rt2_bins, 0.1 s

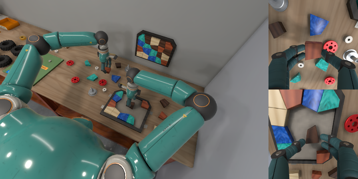R 424 -110 938, 0 0 -100, 100 8 0, 38, tips 0 -29 145, 12 25 147, -12 28 147. L 568 147 962, 0 -1 -100, -98 -20 0, 37, tips 0 28 145, 12 -27 146, -12 -26 146. Base. Camera 56 -244 1610, 55 18 -81, 41 -91 7

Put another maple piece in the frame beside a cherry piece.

0 136 113 133 128 128 121 129 128 128 128 128 128 128 128 128 128 117 113 130 128 129 126 209 128 128 128 128 128 128 128 128 128 128 128 128
